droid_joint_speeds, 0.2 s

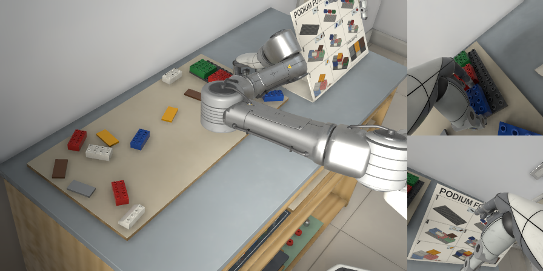R joints 83 60 -40 100 -109 100 -128, 609 -178 299, 0 0 -100, 100 0 0, 104, tips 9 -10 133, 25 112 135, 7 113 135, -11 113 131. L joints 73 41 -74 106 43 -90 98, 697 94 38, 0 1 -100, -95 -31 0, 38, tips 13 -14 133, 16 -87 135, 7 -48 67, -11 -46 60. Torso joints 572. Base. Camera -295 985 979, 60 -45 -66, -54 -84 9

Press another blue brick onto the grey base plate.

[-0.01, 0.01, 0.01, 0.05, 0.00, 0.00, 0.03, 0.00, 0.000, 0.000, 0.000, 0.000, 0.000, 0.000, 0.000, 0.000, 0.000, 0.000, 0.000, 0.000, 0.04, 0.03, 0.01, 0.06, 0.04, -0.04, 0.02, 0.63, -0.003, 0.054, 0.005, -0.005, -0.048, 0.005, 0.000, 0.000, 0.006, 0.000, 0.000, 0.000, 0.010, 0.000, 0.000, 0.00]
